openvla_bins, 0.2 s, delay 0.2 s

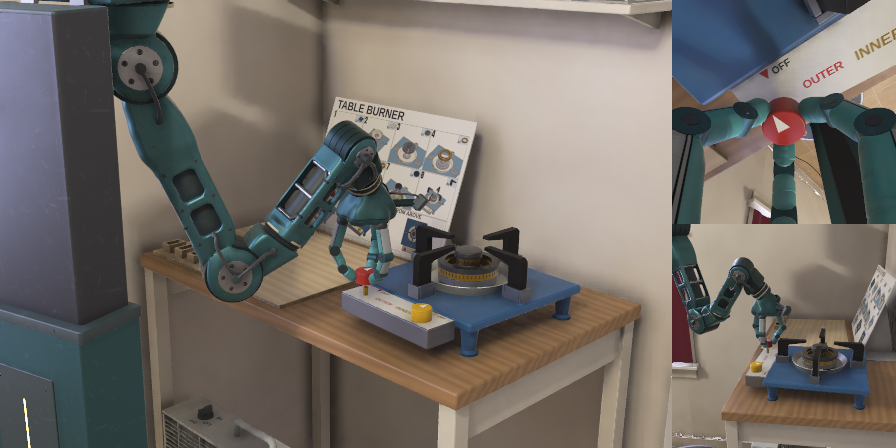R 50 81 1593, 0 95 30, -40 27 -88, 26, tips 0 -21 151, 19 11 151, -19 11 151. Base. Camera 646, 0 -96 -29

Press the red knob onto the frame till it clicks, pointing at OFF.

128 130 129 128 128 128 19 128 128 128 128 128 128 128 128 128 128 128 128
